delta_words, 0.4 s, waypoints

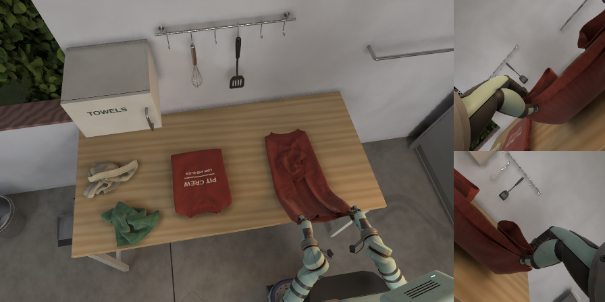R 525 1298 384, -9 83 55, -13 -56 82, 1, tips 12 31 105, 18 44 106, 3 46 107. L 315 1303 351, -8 82 57, 12 57 -81, 0, tips 13 -33 104, 18 -45 106, 4 -46 107. Base. Camera 2335, 0 89 46, 100 0 0

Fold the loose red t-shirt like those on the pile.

R right 1 away 1 tipaway 0 close 1t506539476i497472484m502483490 L right 1 away 1 tipaway 0t505464478i496528484m501516491 B500500500
